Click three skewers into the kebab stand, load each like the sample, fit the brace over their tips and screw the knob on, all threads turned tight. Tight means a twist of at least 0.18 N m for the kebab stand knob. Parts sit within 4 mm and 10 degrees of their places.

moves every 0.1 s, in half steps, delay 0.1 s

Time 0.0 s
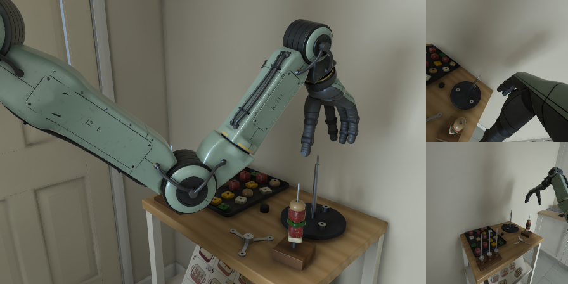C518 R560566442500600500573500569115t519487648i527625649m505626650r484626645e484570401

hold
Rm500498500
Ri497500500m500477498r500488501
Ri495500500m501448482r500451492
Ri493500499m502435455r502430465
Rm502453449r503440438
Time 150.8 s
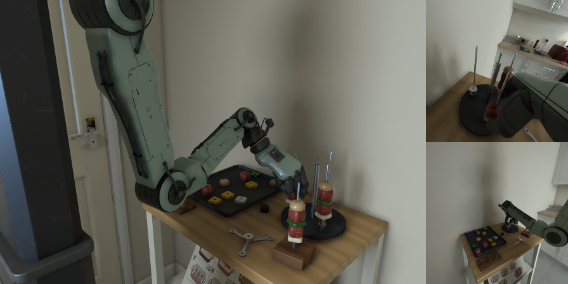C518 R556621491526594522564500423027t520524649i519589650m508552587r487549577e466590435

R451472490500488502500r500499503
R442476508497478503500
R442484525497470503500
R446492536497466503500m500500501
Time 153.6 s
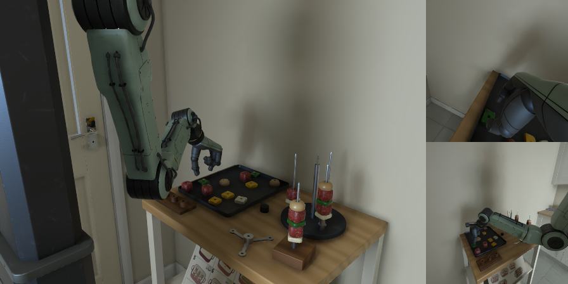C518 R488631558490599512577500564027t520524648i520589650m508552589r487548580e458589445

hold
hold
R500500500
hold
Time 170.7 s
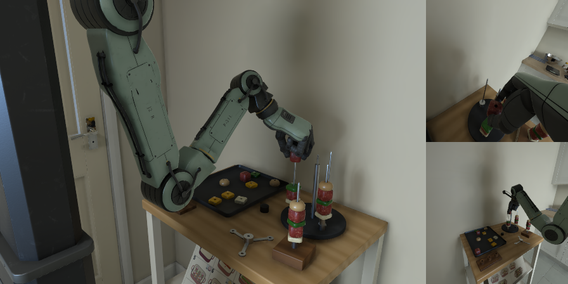C518 R558595493516594530587500451015t520533648i521580650m508554576r486552567e470590435

R497570503500532498500
R497568503500530498500
R500554502500526500500
R500538502500518500500
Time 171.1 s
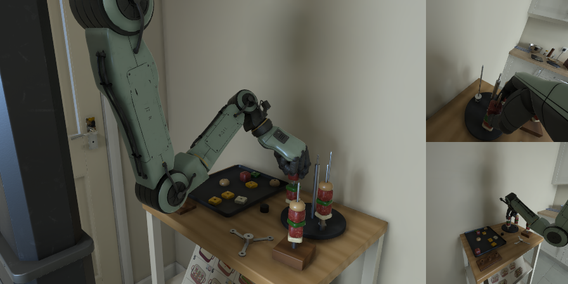C518 R558609493523594526574500433015t520533648i520580650m508554576r486552567e467590435

R500520502500510500500
R500508500
hold
hold
Rt501508498i501491498
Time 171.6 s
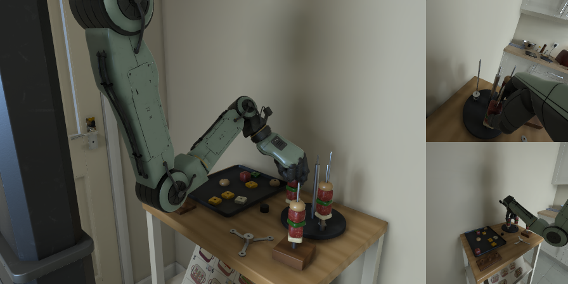C518 R558612493525594525571500430015t520533648i520580650m508554576r486552567e467590436

Rt500503499i500497499
Rt500499500i500501500
hold
Ri500501500
Rt500499500
Rt501497500i500502500
Rt500492500i499507500m500499504r500499503
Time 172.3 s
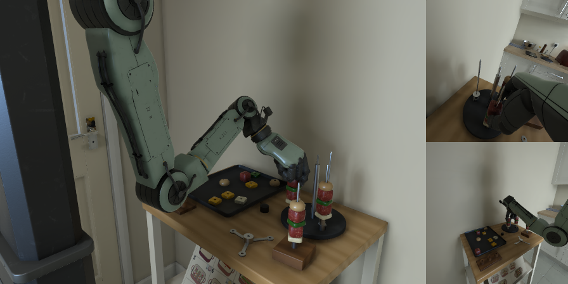C518 R558612493524594525571500430019t520531649i520583650m508554576r486552567e467590436

Rm500498508r501497507
Rm500498509r501497508
Ri500501500m500500507r501498508
Rm500501506r500500506
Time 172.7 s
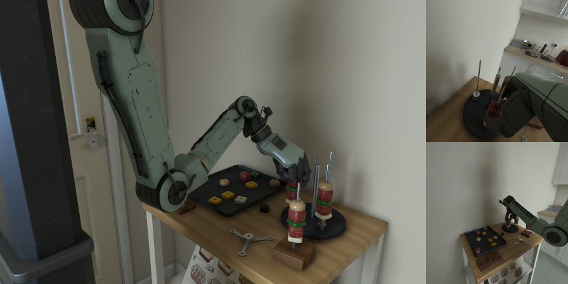C518 R558612493524594525571500430028t520524648i519589650m508551584r487549575e467590436

R499498498r500500504
R485486486
R466474477
R444478503m499500501
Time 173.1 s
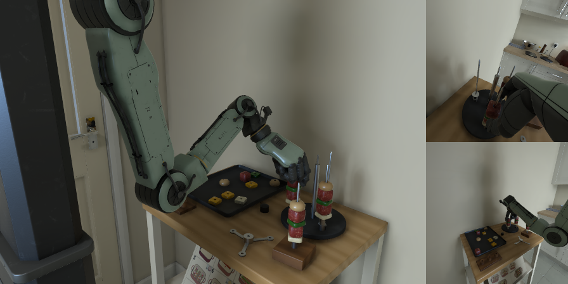C518 R555610491524594525571500430029t520523648i519589650m508552589r487548580e465590433

R429488538500500502500
R430502567
R435514587
R440520592
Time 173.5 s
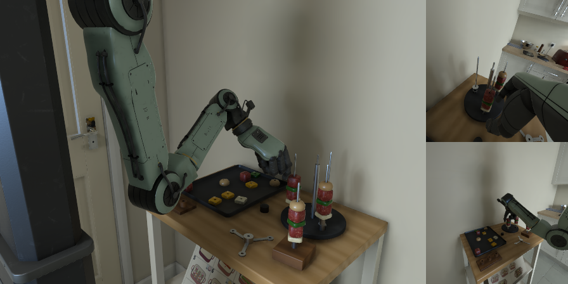C518 R541608500525594525571500429029t520523648i520589650m508552589r487548580e463590438

R442522593500498502500
R445522591
R444522593
R444524593500498502500
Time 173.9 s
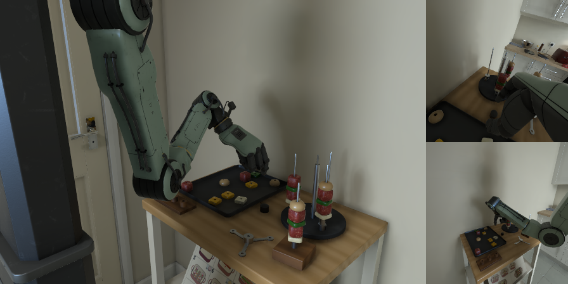C518 R528613521525594524571499430029t520523648i520589650m508552589r487548580e463587450

R444526593500496502500
R446528592501496502500
R447532588501494502500
R451538583502492500500
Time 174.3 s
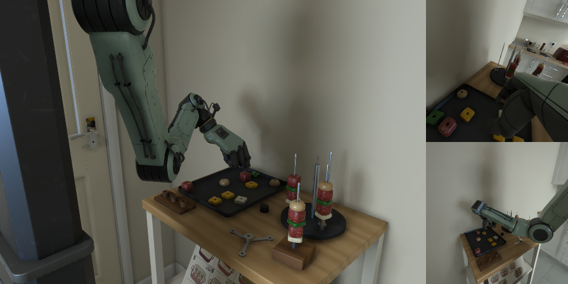C518 R516619541524594524572499431029t520523648i520589650m508552589r487548580e461581464

R457546574504492501500
R472548549
R488542524502496500500
R498526508
